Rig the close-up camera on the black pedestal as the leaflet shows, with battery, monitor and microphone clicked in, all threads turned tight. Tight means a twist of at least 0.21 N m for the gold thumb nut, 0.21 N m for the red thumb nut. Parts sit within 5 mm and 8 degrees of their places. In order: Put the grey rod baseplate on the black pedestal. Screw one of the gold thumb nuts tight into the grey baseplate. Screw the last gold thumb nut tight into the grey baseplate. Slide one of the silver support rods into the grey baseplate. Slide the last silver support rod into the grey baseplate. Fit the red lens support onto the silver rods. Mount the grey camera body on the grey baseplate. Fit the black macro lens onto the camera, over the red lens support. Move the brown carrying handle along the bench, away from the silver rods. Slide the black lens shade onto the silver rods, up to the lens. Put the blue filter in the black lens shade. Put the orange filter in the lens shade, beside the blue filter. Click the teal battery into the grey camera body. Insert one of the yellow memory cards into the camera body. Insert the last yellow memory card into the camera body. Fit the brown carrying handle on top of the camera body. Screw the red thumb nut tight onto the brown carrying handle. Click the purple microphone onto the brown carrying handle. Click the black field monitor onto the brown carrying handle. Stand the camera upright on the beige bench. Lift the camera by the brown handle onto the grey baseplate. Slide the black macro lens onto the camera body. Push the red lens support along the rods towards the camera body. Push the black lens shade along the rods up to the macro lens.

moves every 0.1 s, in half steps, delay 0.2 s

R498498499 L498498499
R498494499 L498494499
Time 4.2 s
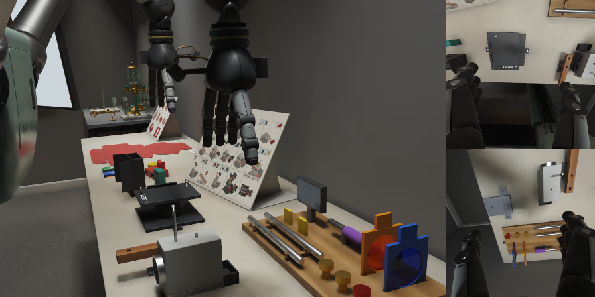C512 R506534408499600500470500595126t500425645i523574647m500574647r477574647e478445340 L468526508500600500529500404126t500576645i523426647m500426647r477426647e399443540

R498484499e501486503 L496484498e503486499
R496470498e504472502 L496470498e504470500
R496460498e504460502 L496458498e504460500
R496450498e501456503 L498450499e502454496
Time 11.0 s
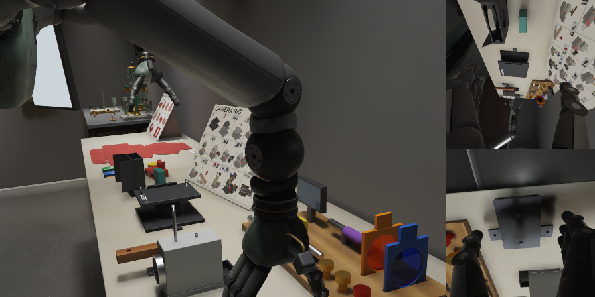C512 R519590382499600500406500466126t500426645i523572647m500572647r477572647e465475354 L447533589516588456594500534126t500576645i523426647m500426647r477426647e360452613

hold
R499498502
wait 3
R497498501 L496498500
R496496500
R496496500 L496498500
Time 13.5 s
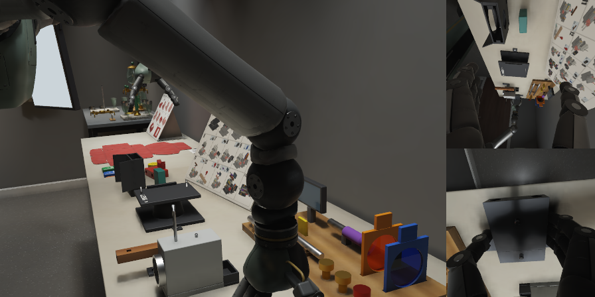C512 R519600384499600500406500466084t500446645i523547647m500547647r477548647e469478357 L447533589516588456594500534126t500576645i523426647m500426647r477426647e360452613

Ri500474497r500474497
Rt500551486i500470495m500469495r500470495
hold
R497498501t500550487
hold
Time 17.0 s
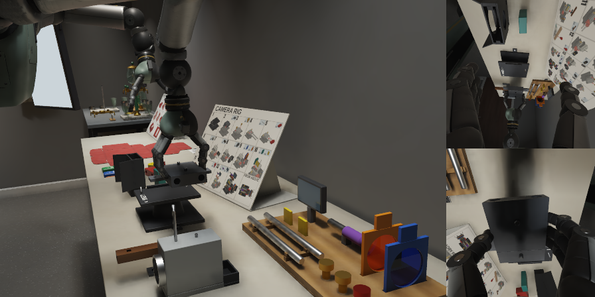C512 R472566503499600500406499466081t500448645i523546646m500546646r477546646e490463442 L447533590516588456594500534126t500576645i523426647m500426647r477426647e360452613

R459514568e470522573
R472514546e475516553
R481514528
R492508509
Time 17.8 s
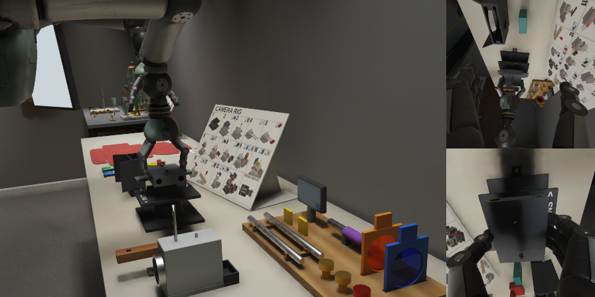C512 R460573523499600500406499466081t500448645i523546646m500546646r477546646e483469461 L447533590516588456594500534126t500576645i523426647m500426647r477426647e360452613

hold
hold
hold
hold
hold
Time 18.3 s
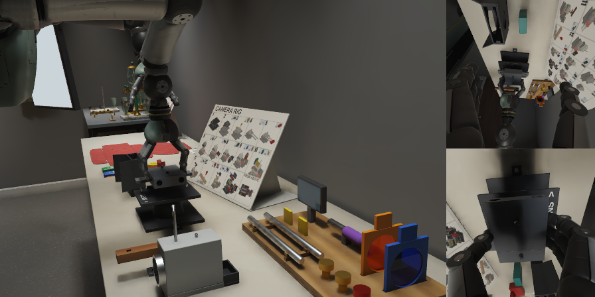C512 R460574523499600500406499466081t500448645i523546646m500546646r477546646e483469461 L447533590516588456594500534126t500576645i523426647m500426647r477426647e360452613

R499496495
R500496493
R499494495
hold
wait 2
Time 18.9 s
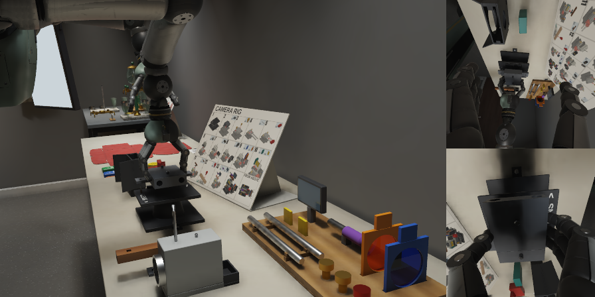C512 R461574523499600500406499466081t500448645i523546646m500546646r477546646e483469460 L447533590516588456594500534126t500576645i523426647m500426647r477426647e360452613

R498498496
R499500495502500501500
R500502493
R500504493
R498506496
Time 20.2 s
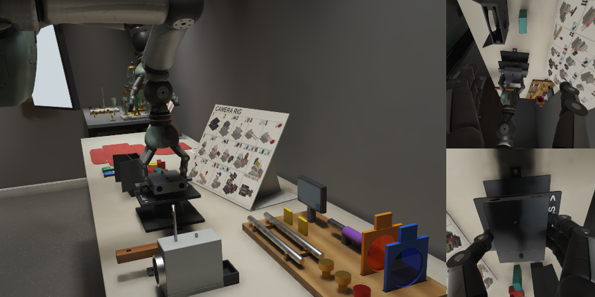C512 R460578522499600501406499466081t500448645i523546646m500546646r477546646e483472460 L447533590516588456594500534126t500576645i523426647m500426647r477426647e360452613

R500506496
R500506496
R499506497
R497508498500500500500
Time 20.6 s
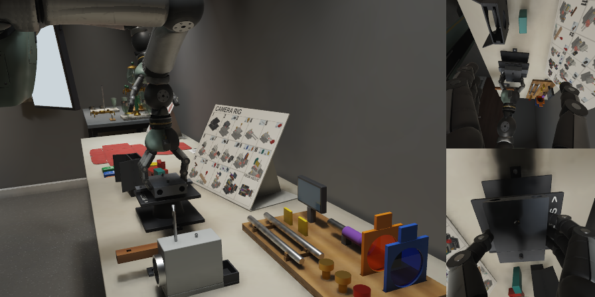C512 R461580522499600501406499466081t500448645i523546646m500546646r477546646e483474460 L447533590516588456594500534126t500576645i523426647m500426647r477426647e360452613

R497506498
R498504499
hold
R499498497
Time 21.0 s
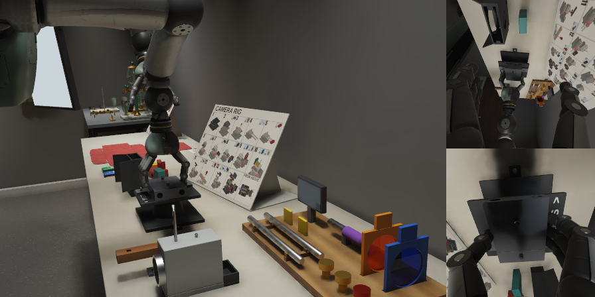C512 R460582522499600500406499466081t500448645i523546646m500546646r477546646e483475461 L447533590516588456594500534126t500576645i523426647m500426647r477426647e360452613

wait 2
R499502497t500532496i500482498m500481498r500482498
Rt500506500i500497500m500497500r500497500
R498500496t500499500i500501500m500501500r500501500
hold
Ri500501500m500501500r500501500
Rt500501500i500501500m500501500r500501500
Rt500497500i500504500m500504500r500504500
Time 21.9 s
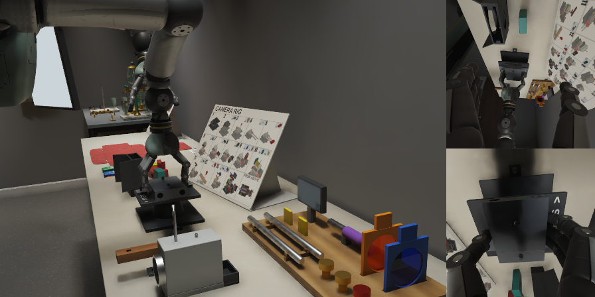C512 R460582522499600501406499466086t500445644i523548646m500548646r477549646e483475461 L447533590516588456594500534126t500576645i523426647m500426647r477426647e360452613

R499498497t500494500i500509500m500509500r500509500
R499490497t500492500i500510500m500510500r500509500
R499480497t500496500i500507500m500506500
R499470497t500499500i500503500
R498462496t500501500
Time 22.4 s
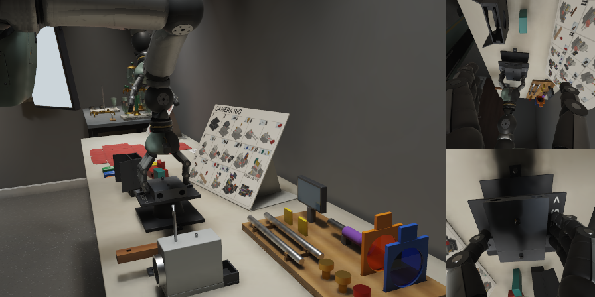C512 R460581522499600501406499466101t500439644i523558646m500558647r477557646e483474460 L447533590516588456594500534126t500576645i523426647m500426647r477426647e360452613

R498466496
R499476497
hold
hold
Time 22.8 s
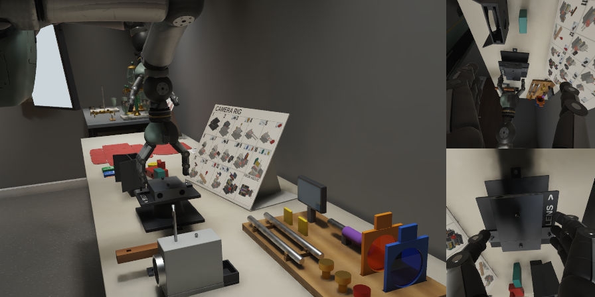C512 R460574522499600501406499466100t500440644i523558646m500558647r477558646e484470459 L447533590516588456594500534126t500576645i523426647m500426647r477426647e360452613

hold
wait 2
Rt500498501i500507500m500503500r500507500
Rt500493502i500522496m500508501r500520497
Rt500488501i500534489m500513500r500533490
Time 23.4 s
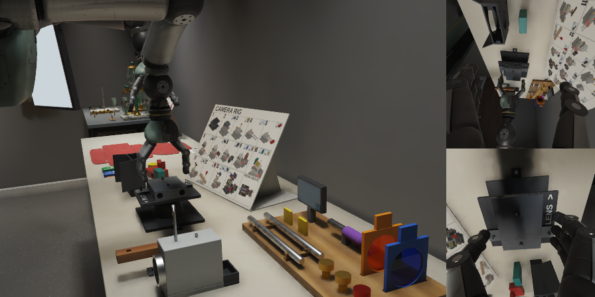C512 R461574522499600501406499466101t500439645i523560647m500558647r477559646e484470459 L447533590516588456594500534126t500576645i523426647m500426647r477426647e360452613

Rt500489501i500533486m500513500r500531488
Rt500491499i500522488r500522489
Rr500511493
Ri500506495r500508493
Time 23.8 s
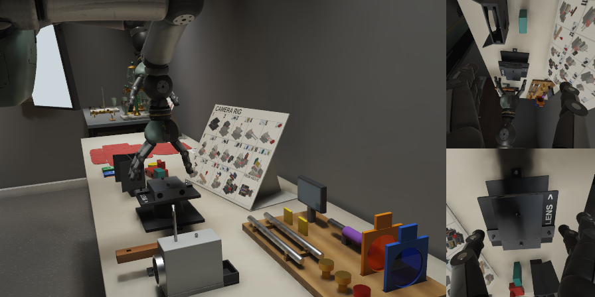C512 R461574522499600501406499466126t500427646i523596634m500573647r477594636e484470459 L447533590516588456594500534126t500576645i523426647m500426647r477426647e360452613

hold
R500498496t500502500m500498500
R506496487t500505500m500495500
R514496476t500509500i500501499m500492500
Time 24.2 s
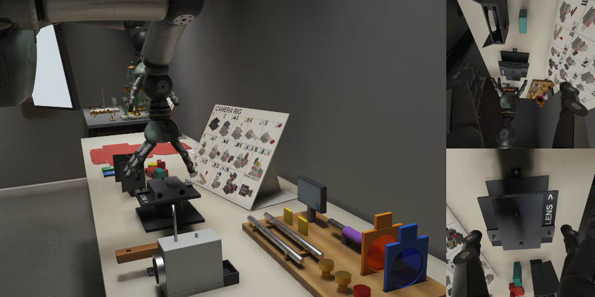C512 R461574522499600501406499466126t500425645i523602630m500573647r477602630e484470459 L447533590516588456594500534126t500576645i523426647m500426647r477426647e360452613

R530496458t500510500m500490500
R549494438t500510500m500490500
R567492416497500501500t500508500m500489500e530480423
R579492400t500507499m500489499e528476407
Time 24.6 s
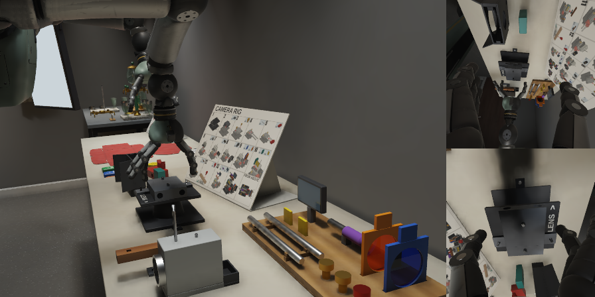C512 R467573514499600501406499466109t500436645i523602629m500562647r477602629e488469450 L447533590516588455594500534126t500576645i523426647m500426647r477426647e360452613

R586494393t500506499m500489499e522480401
R588496392t500506500m500489500
R594494395t500507500m500494500
R594502398t500508500m500494500
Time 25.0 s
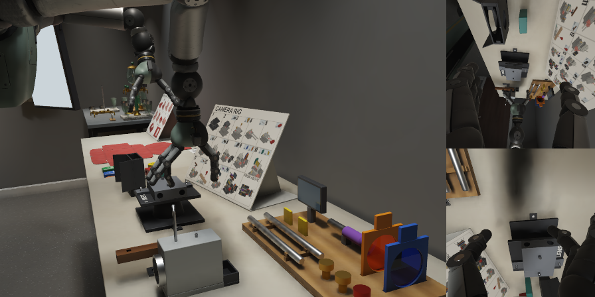C512 R486572492498600500406498466088t500443645i523603629m500549646r477602629e493464427 L447532590516588456594500534126t500576645i523426647m500426647r477426647e360452613

R600504399t500509500m500495500
R599504401500500500500t500509500e495496431
R598506400t500502500i500499501m500492500e493494442
R596508399t500517499i500496504m500469494r500499502e492498451
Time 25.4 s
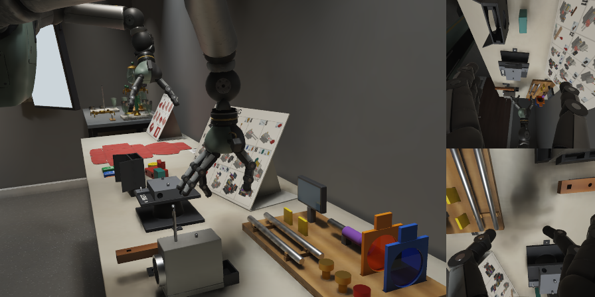C512 R508573470498600500406498466074t500452645i523603629m500543646r477602629e493463408 L447533590516588456594500534126t500576645i523426647m500426647r477426647e360452613

R594510395t500499500i500501500m500501500r500501500
R589512395t500501500i500501499e493518461
R585514395t500503500m500511502e495530466
R578516398499500497500t500502499m500505500e495538474
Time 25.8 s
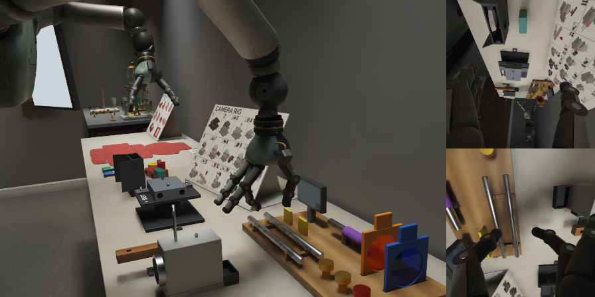C512 R529575448498600500406498466060t500457645i523602630m500535646r477603629e491464397 L447533590516588456594500534126t500576645i523426647m500426647r477426647e360452613

R567518408t500500499i500503497m500503500e499534483
R550518429t500498500
R533518452m500503500
R518516474499500497500
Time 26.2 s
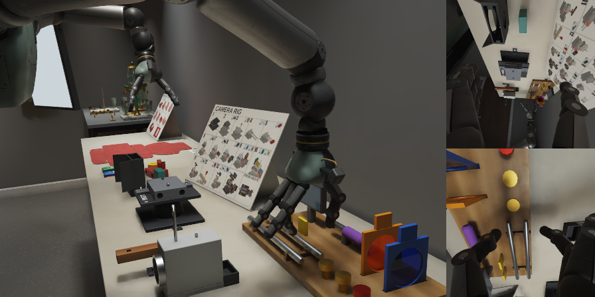C512 R544579428498600500406499466065t500458645i523600631m500540646r477603629e490470393 L447533589516588456594500534126t500576645i523426647m500426647r477426647e360452613

R507514488
R500512496
R498508499
R498504499
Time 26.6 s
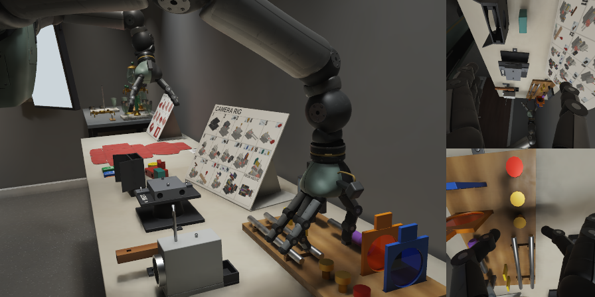C512 R547583424499600500406499466068t500457645i523600631m500542646r477603629e490473394 L447533590516588456594500534126t500576645i523426647m500426647r477426647e360452613

R498502499
hold
hold
hold
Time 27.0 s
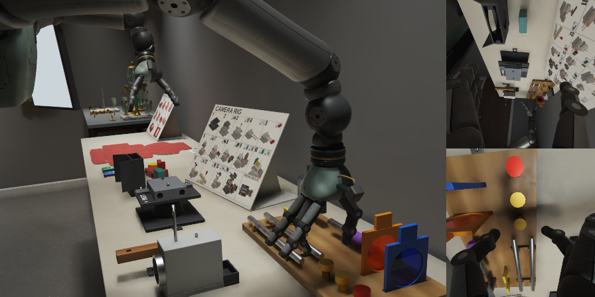C512 R547584425500600500406500466068t500457645i523600631m500542646r477603629e490473394 L447533590516588456594500534126t500576645i523426647m500426647r477426647e360452613

hold
R497498501
hold
R497498501
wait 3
R498504499t500503500i500502498m500496500
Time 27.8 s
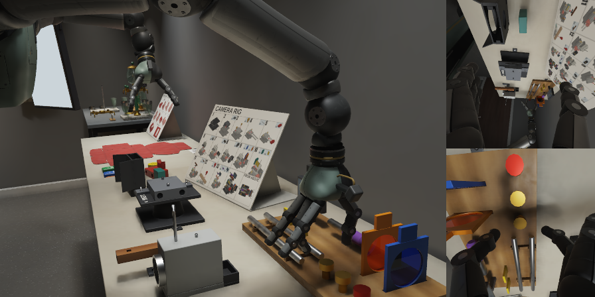C512 R547584425500600500406500466068t500457645i523600631m500542646r477603629e490473394 L447533590516588456594500534126t500576645i523426647m500426647r477426647e360452613

R498508499502500501500t500507500m500493500
R497516501t500510500m500490500
R497524501t500512500m500489500
R498532499t500512500m500488500
R498532499t500512500m500488500
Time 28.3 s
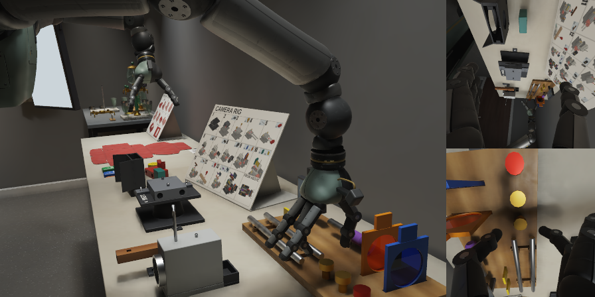C512 R547588425499600501406499466051t500465645i523599632m500533646r477603629e491476395 L447533590516588456594500534126t500576645i523426647m500426647r477426647e360452613

R498524499t500512500m500488500
R497514498t500513500m500488500
R498506499t500504499m500496499r500499501
Rt500506498i500501499m500492497r500497503
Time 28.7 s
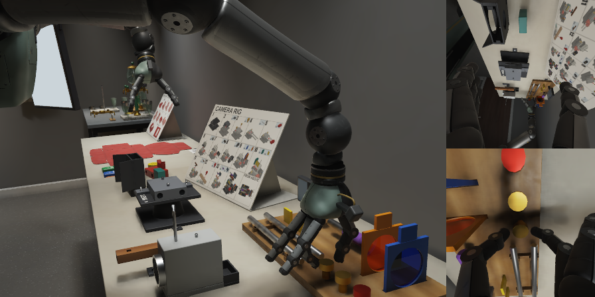C512 R547593425499600501406499466027t500476645i523599632m500521647r477603629e491480397 L447533590516588456594500534126t500576645i523426647m500426647r477426647e360452613

Rt500509496i500497502m500485494r500494505
Rt500510496i500494504m500484494r500492506
R498500499t500511496i500494505m500483494r500493505
Ri500496503r500494505
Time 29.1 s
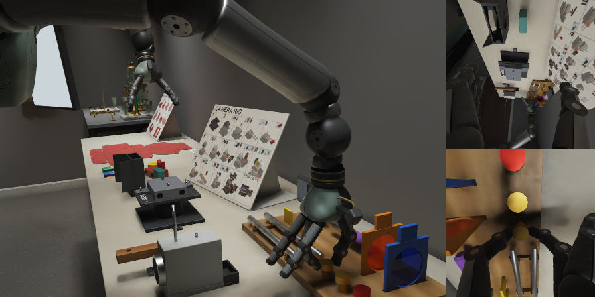C512 R547594425499600501406499466023t500479645i523596635m500519646r477599632e491480397 L447533590516588456594500534126t500576645i523426647m500426647r477426647e360452613

Rt500510497r500493504
Ri500499501r500493504
Rr500493504
Ri500499501r500493504
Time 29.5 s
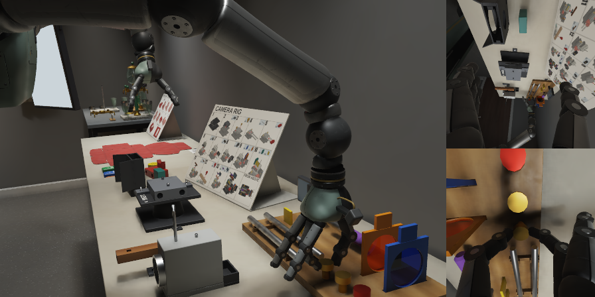C512 R547594425499600501406499466023t500479645i523590639m500519646r477589639e491480398 L447533590516588456594500534126t500576645i523426647m500426647r477426647e360452613

Rr500493504
R497494498r500493504
R497486498
R498474499
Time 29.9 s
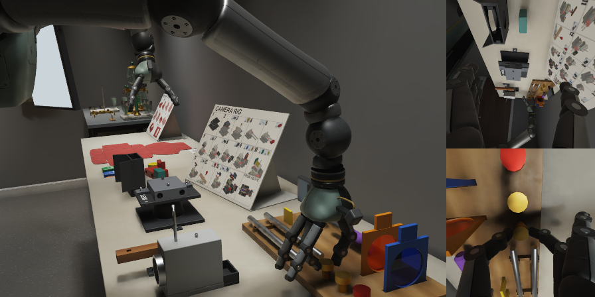C512 R547594425499600501406499466023t500479645i523589640m500519646r477582643e491480397 L447533590516588456594500534126t500576645i523426647m500426647r477426647e360452613

R497462501
R490454508
R483452520
R470458538
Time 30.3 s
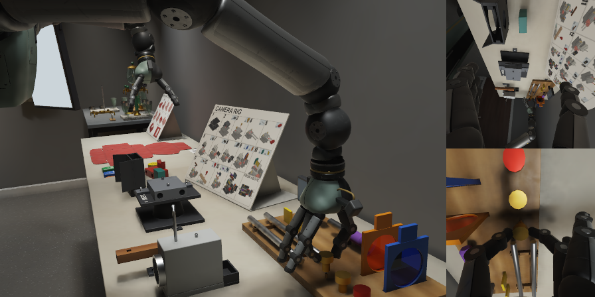C512 R547588426499600501406499466023t500479645i523589640m500519646r477579645e491475395 L447533590516588456594500534126t500576645i523426647m500426647r477426647e360452613

R458464559
R444474581
R435484596e508490533
R432488601e512492542
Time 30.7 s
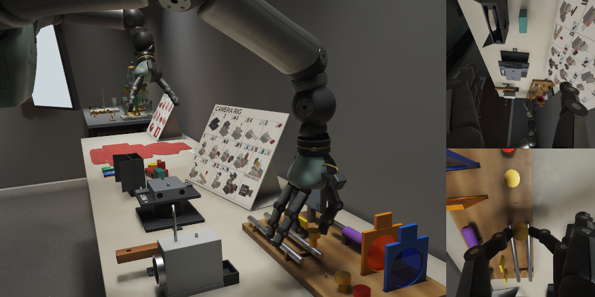C512 R540579436499600501406500466023t500479645i523589640m500519646r477579645e491471394 L447533589516588456594500534126t500576645i523426647m500426647r477426647e360452613

R430488605e513496548
R429488602e511502556
R428488604e510504565
R429488602e509502571
